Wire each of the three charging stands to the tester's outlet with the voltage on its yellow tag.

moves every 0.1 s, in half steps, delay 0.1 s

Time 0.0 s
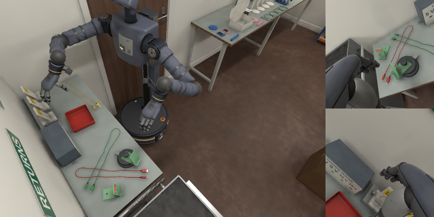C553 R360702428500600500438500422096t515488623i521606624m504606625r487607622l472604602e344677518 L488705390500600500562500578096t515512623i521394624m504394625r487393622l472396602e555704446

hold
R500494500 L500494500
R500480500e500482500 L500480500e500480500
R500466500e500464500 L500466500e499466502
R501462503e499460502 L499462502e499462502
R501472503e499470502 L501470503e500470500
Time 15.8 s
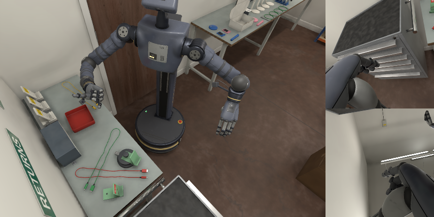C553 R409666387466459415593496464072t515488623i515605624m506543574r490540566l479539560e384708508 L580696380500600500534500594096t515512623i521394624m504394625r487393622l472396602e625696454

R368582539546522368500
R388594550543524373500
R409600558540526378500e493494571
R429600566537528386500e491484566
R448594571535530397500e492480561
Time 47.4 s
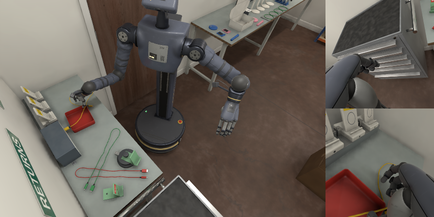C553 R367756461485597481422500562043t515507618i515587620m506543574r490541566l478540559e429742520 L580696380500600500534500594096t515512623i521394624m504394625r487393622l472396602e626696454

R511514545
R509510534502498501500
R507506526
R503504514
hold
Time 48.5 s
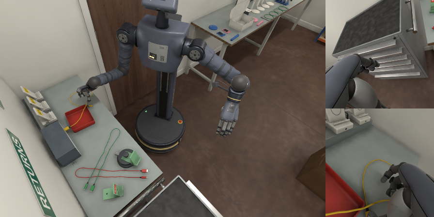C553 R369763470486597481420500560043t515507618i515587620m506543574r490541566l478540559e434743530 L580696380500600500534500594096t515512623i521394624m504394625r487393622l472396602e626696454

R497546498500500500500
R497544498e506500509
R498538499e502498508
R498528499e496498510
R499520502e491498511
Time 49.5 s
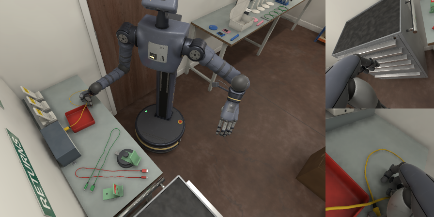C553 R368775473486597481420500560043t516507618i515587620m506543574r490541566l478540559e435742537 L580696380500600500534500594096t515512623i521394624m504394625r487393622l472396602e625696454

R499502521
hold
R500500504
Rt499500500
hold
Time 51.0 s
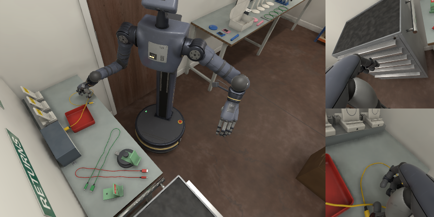C553 R369759475493597477404500528017t517523607i517567608m506543574r490541566l478540559e428737552 L580696380500600500534500594096t515512623i521394624m504394625r487393622l472396602e625696454

R501500498498436499500t500502499i500497499
R501502498500436500500t500506498i501493497m500500498r500500498l501500498
R501500498500436500500t500501499i500498499m500501500r499500500l501500500
R501500498498438499500t500501501i499502501m500500501r500500501e452434560
R501500498498438499500t500499501
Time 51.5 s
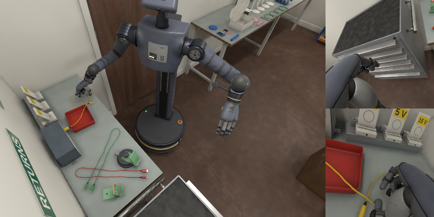C553 R370759475508597478405500468011t517528605i518563606m506544573r490540565l479540559e417722570 L580696380500600500534500594096t515512623i521394624m504394625r487393622l472396602e625696454

R502502497498436499500i500502501
R502506497498436499500
R502510497500438500500
R502514497500436500500
R503516495498436499500
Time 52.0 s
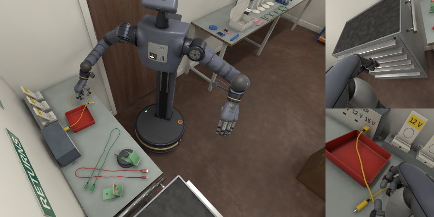C553 R371761474519597486440501420013t517527606i518566608m506543575r490541566l479539559e399701576 L580696380500600500534500594096t515512623i521394624m504394625r487393622l472396602e625696454

R503516495498438499500
R503516495500440500500e455472467
R502514497500442500500
R505510496498448499500
R505510496498454499500
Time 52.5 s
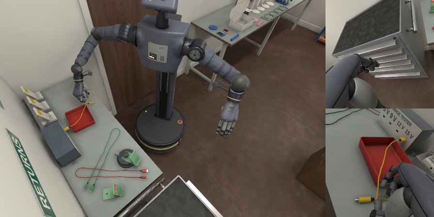C553 R372765473524597499496500400013t517527606i518566608m506543575r490541566l479539559e387693567 L580696380500600500534500594096t515512623i521394624m504394625r487393622l472396602e626696454

R504510498500460500500
R502508497500466500500
R501506498500474500500
R503504499500482500500
R502502501500490500500
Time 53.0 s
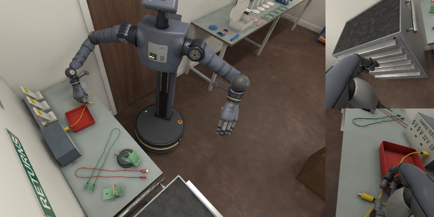C553 R373767473523597506523500403013t517527606i518566608m506543575r490541566l479539559e385696560 L580696380500600500534500594096t515512623i521394624m504394625r487393622l472396602e626696454

hold
hold
hold
R506518502500500500500
R512534503
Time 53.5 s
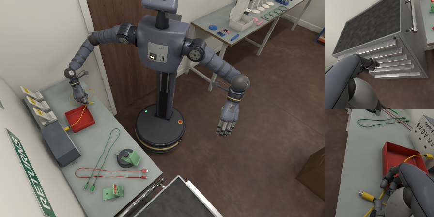C553 R373769473523597507526500403013t517527606i518566608m506543575r490541566l479539559e385697560 L580696380500600500534500594096t515512623i521394624m504394625r487393622l472396602e626696454

R511542505
R508540505
R507550507m500501501
R499534497m500501500
R498514499
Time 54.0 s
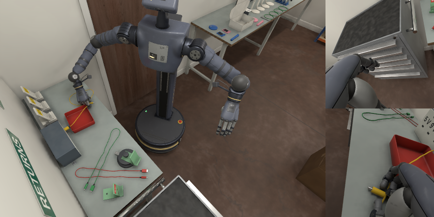C553 R375778473523597506526500403012t517528606i518566608m506543574r490541566l479539559e388703559 L579696380500600500534500594096t515512623i521394624m504394625r487393622l472396602e626696454

hold
hold
Ri499501500
Rt501503501i500496500
Rt501504501i500495500
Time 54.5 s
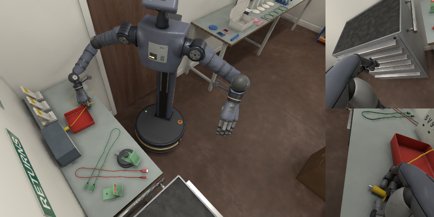C553 R375778473523597506526500403011t517528606i518565608m506544574r490541566l479539559e388703558 L580696380500600500534500594096t515512623i521394624m504394625r487393622l472396602e626696454

hold
Rt500504500i500495500
Ri501495500
hold
Rt500503500i501495500
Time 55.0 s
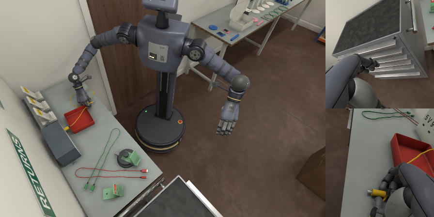C553 R375778474523597506526500403005t518532606i519559608m506544574r490541566l479539559e388703558 L580696380500600500534500594096t515512623i521394624m504394625r487393622l472396602e626696454

Rt500504500i499500500
Rt500501500
Rt501512495i502489494m500500498r500500498l500500499
Rt503522486i505478485m500500497r500500497l500500497
Rt504530479i507473478m500500497
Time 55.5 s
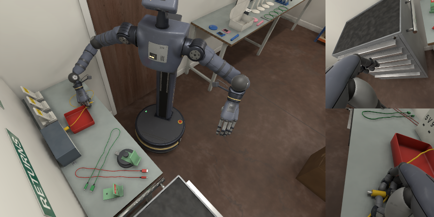C553 R375778474523597506526500403000t518535605i519555606m506544573r490541565l479540558e388703558 L580696380500600500534500594096t515512623i521394624m504394625r487393622l472396602e626696454

R499504502500498500500t504529479i506474478m500500497r500500497
Ri506474479m500500497r500500497l501501498
Rm500500497l501501498
Rt504528479m500500497r500500497l501501498
R500504500i506473478m500500497l500500498
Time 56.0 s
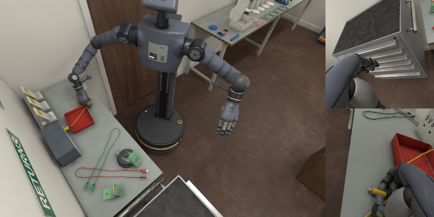C553 R375778474523597506527500404000t518537605i519556607m506545567r491540560l479540554e388703558 L580696380500600500534500594096t515512623i521394624m504394625r487393622l472396602e626696454

Rt504528478m500500497r499500497l500500498
hold
R499500502i507472477m500500497r500501498l500500498
R499496502
R500490500e493486503
R502484501t503526481i506474480m500500497r499501498l500501499
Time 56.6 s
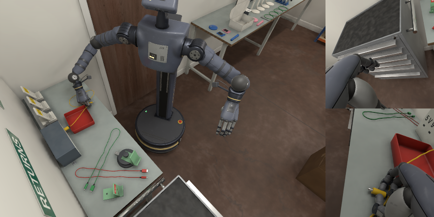C553 R375777474523597507527500404000t518537605i519556607m506545564r491541557l479540552e387702558 L580696380500600500534500594096t515512623i521394624m504394625r487393622l472396602e626696454

R509476501500502500500t503522485i506477484l500501498
R519470500500506500500t502519488i504480487m500501497r500501498
R530460498500514500500t502515491i504483490r500501498l500501499
R538450493500524500500t501515492
R543448485500538500500
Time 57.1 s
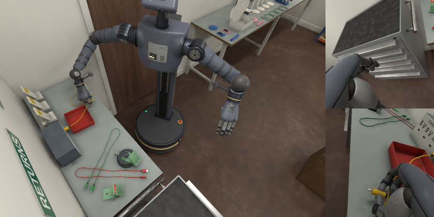C553 R381768473523597504516500401000t518536606i519556608m506546561r490543555l478542550e386694565 L580696380500600500534500594096t515512623i521394624m504394625r487393622l472396602e626696454

R547452475501550498500t502520488i504480487m500499501r500501501l500500501e508472531
R546456468501556498500t503524484i505478483m500499502e532522528
R544458464500560500500t504526481i506476480e559574523
R532464461500564500500t504528478i506473477e565596506
R518474457500566500500t505530476i507472475
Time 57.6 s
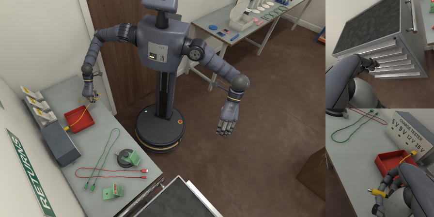C553 R393756464523597492465501406000t518536606i519555608m506545563r490543556l478542551e397703571 L580696380500600500534500594096t515512623i521394624m504394625r487393622l472396602e625696454

R507484455500566500500
R502488456499562502500
R503490462499554502500
R504492467500548500500
R504494472500540500500
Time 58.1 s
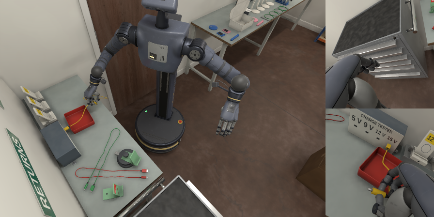C553 R394753453515597481422500438000t518537606i519556608m506545563r490543556l478542551e409725557 L580696380500600500534500594096t515512623i521394624m504394625r487393622l472396602e625696454

R501496477500532500500t504526480i507473478m500501499
R500498486500520500500t503523484i505476482m500501498r499501498l500501499
R500498493502508501500t503519488i505479486l500501498
Rt502515491i504483490l500500499
R499500502500500500500
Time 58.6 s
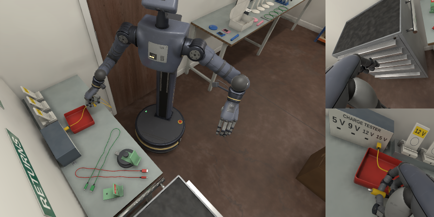C553 R394752449512597479413500451000t518536606i518556609m506546561r489544554l477543549e412731549 L580696380500600500534500594096t515512623i521394624m504394625r487393622l472396602e625696454

Rm500500501r500500501l501499501
hold
hold
hold
hold
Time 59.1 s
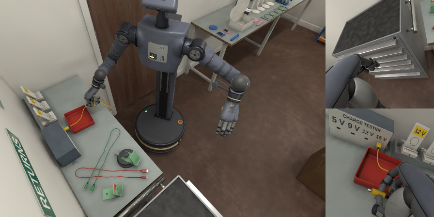C553 R394752449512597479413500451000t518536606i518556609m506546562r490544555l478542550e412731549 L580696380500600500534500594096t515512623i521394624m504394625r487393622l472396602e625696454

hold
hold
R504494490493500496500
R508486479485500493500
R512478470480500490500
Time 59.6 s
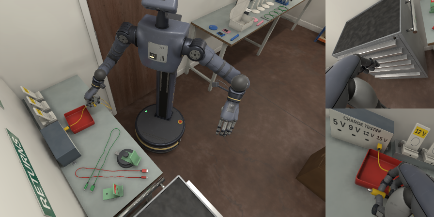C553 R395751447514596474413500451000t518536606i518556609m506546562r490544555l478542550e413732548 L580696380500600500534500594096t515512623i521394624m504394625r487393622l472396602e625696454

R515474462477500488500
R515470458474500486500
R517468454470500483500
R517468451470500483500
R517470451470500483500
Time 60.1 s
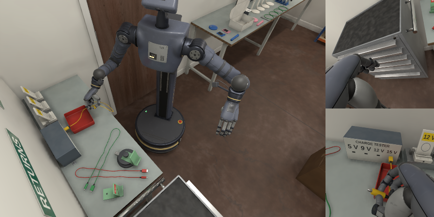C553 R400741433528582450413500451000t518536606i518556609m506546562r490544555l478542550e418735544 L580696380500600500534500594096t515512623i521394624m504394625r487393622l472396602e625696454

R516472456472500484500
R515474462474500486500
R513478465477500488500
R511480471480500490500
R510484478484500492500
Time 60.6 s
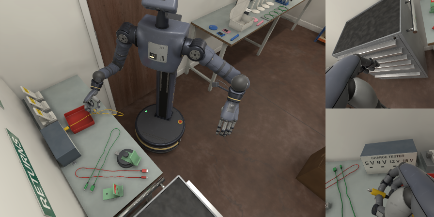C553 R404735424537566435413500451000t518536606i518556609m506546562r490544555l478542550e423739539 L580696380500600500534500594096t515512623i521394624m504394625r487393622l472396602e625696454

R506488483489502495500
R505494489495502497500
R502498497498500499500
hold
hold
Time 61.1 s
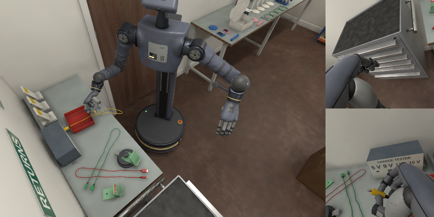C553 R405733421538562431413500452000t518536606i518556609m506546562r490544555l478542550e425740537 L580696380500600500534500594096t515512623i521394624m504394625r487393622l472396602e625696454

hold
R483504513506512502500
R463506529515524502500e508504498
R448508540521534504500e508504491
R438510548527542506500t502518489i504482488m500499501e509506482
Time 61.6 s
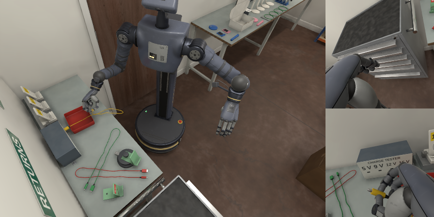C553 R398735426526569432406502466000t518536606i518556609m506546562r490544555l478542550e427740536 L580696380500600500534500594096t515512623i521394624m504394625r487393622l472396602e625696454

R427512555532550506500t503521487i505479485e507506471
R419514560533556507500t503524484i506477482e496504465
R415518562533554504500t503526481i506475479e487500468
R416520565529548502500t504529478i507473477e482496477
R414524568523542498500t505531475i508471474e480494490
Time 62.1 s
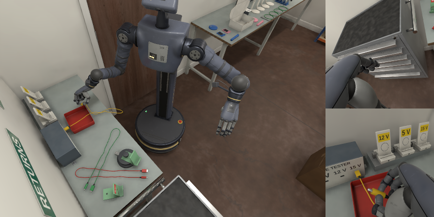C553 R373740445493587452401501517000t518536606i519556608m506545563r490544555l478542550e425741529 L580696380500600500534500594096t515512623i521394624m504394625r487393622l472396602e625696454

R415528569518536495500e480494502
R417526571515532495500t504528477i507471475e479492503
R419526572515532495500t504525481i507473478e476490504
R419528572516532494500t503523484i506475481e474490500
R418528569516532494500e471488498
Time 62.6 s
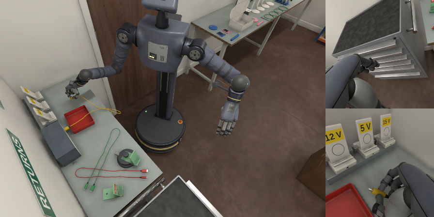C553 R352747463487593466410503544000t518537606i518556609m506545563r490544555l478542550e419739530 L580696380500600500534500594096t515512623i521394624m504394625r487393622l472396602e625696454

R417526571515532495500t502521486i505477484e467486496
R417528571515532495500t503523483i506475481e467484496
R418530569512530496500t504526480i507473478e467484496
R420532570509530496500t505529477i508471474e467484496
R423536569507528497500t505529476i508470473e469484497
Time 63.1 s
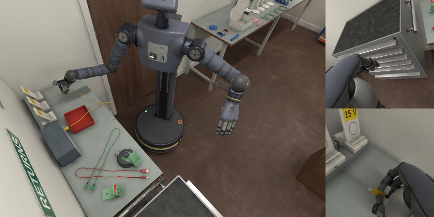C553 R328757484484597483428500570000t518537606i518556609m506545563r490544555l478542550e410734529 L580696380500600500534500594096t515512623i521394624m504394625r487393622l472396602e625696454

R426536567505524496500t505529476e469482497
R434534560504522498500e470480495
R440530550503518499500
R446526537503514499500
R452522524503510499500
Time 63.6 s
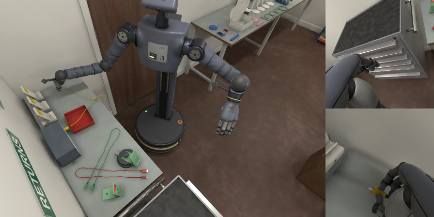C553 R311765498484598489441500581000t518538606i518557609m506545563r490544555l478542550e402729527 L580696380500600500534500594096t515512623i521394624m504394625r487393622l472396602e625696454

R459516512
R469510504
R484504499t504527478i508471474
R496500500t503524482i506473479m500501499r500500499
Rt503520486i506476483m500501498r500501498l500501499
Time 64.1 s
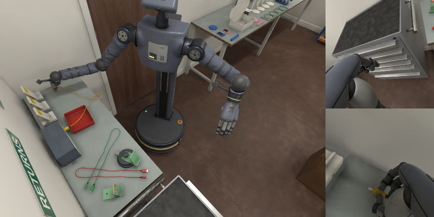C553 R305767499484598489442499582000t518537606i518556608m506545562r490544555l478542550e398726524 L580696380500600500534500594096t515512623i521394624m504394625r487393622l472396602e625696454

Rt502517490i505480487
R498500499t502514491i504482489r500500499
R488500490t501515491m500500501r500500501l501499501
R478500479
R469500471501500498500
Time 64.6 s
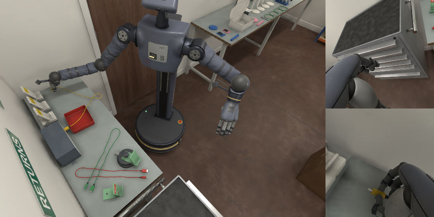C553 R302768496484598489442499582000t518536607i518556609m506546562r490544555l478542550e396724521 L580696380500600500534500594096t515512623i521394624m504394625r487393622l472396602e625696454

R464500467
R464498470501500498500t502518490i504482488m500499501r500499500
R471498475t503521487i505479485
R480498480t502521487
R485498486t502516490i504483489m500500499
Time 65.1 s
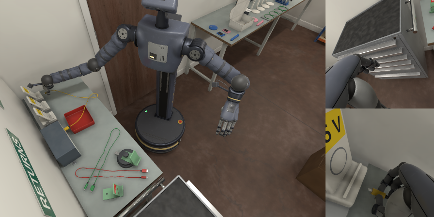C553 R294767489485598490442500582000t518536607i519555609m506545563r490543555l478542550e389715510 L580696380500600500534500594096t515512623i521394624m504394625r487393622l472396602e625696454

R491500492
hold
Rt501516491m500500501
hold
hold
